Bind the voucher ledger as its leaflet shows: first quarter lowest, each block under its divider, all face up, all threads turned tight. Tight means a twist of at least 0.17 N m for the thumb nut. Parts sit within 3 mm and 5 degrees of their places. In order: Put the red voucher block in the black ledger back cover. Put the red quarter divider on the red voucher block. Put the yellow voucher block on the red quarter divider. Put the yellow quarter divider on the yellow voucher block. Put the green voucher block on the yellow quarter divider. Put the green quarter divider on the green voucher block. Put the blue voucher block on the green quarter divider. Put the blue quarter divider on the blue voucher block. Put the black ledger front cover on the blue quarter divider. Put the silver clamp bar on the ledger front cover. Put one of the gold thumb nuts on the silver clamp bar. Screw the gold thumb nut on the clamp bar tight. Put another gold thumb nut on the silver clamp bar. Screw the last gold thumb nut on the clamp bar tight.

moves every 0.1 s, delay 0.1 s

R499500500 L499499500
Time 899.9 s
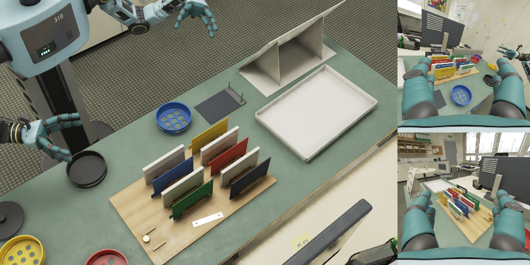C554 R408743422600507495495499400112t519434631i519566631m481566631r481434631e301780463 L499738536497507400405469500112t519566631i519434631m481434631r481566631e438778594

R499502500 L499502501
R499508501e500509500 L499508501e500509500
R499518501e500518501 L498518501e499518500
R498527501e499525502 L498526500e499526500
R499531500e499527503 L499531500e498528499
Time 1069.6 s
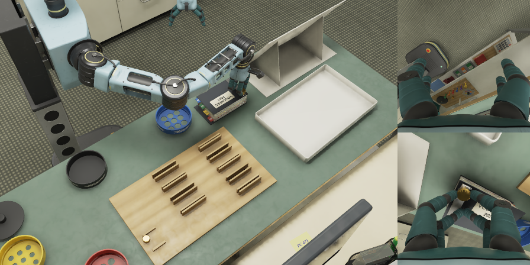C554 R540801520500600500446500416019t519483631i519518631m481506627r481494627e480751472 L489794611500600501600500500112t519572627i519428627m481428627r481573627e415750628

hold
hold
Rt500511496i499482492m500495497r500505497
hold
R498499499500493500500t500506498i500491497m500497499r500502499
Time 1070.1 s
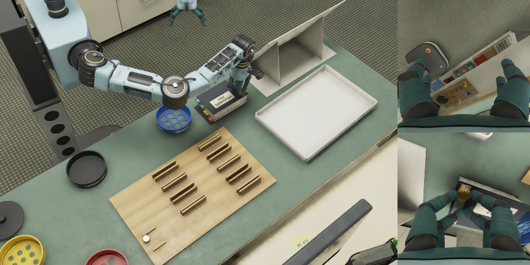C554 R540801520500600500445500417019t519483631i519518631m481506627r481494627e480751472 L489794611500600501600500500112t519572627i519428627m481428627r481573627e415750628

R497499498500481500500t500501500i500500501m500500501r500500501
R496499495500465500500t500498500i500502500m500502500r500498500
R496499492500448499500t500496500i500504500m500504500r500496500
R497499490500437499500t500494500i500505499m500511501r500490501
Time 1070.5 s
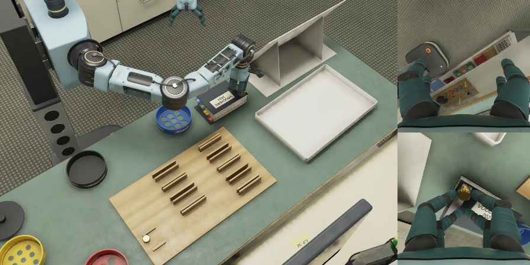C554 R539801519500600500476500403024t519480631i519521631m481508628r481491627e480751470 L489794611500600501600500500112t519572627i519428627m481428627r481573627e415750628

R499499489500432500500t500494500i500505499m500512502r500488502e499495494
R502499490500430500500t500498500i500502500m500511503r500489503
R504499491500429500500m500508502r500492502
R506499492500429500500
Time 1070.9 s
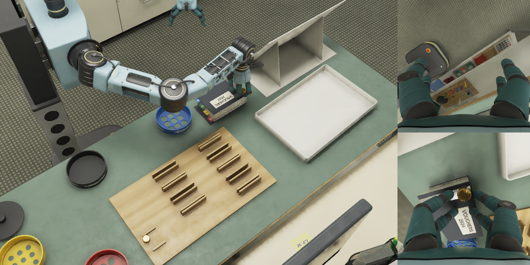C554 R540801515500600500563500422032t519476631i519524631m481521630r481479630e479750468 L489794611500600501600500500112t519572627i519428627m481428627r481573627e415750628

R507499492500429500500m500503501r500497501
R508499495500429500500
R509499497500430500500e503496511
R510499500500430500500m500501500e504495515
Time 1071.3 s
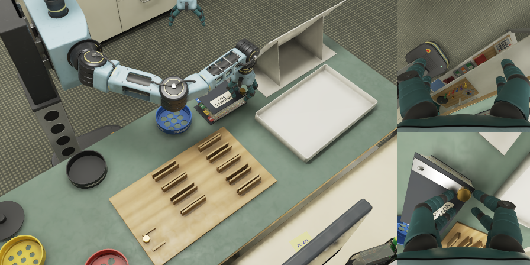C554 R543801513499600500599501483032t519476631i519524631m481523631r481477631e480750470 L489794611500600501600500500112t519572627i519428627m481428627r481573627e415750628

R510498502500429499500e504495515
R509499504500429499500e505496517
R507499507500429499500e505496518
R506499508500429500500
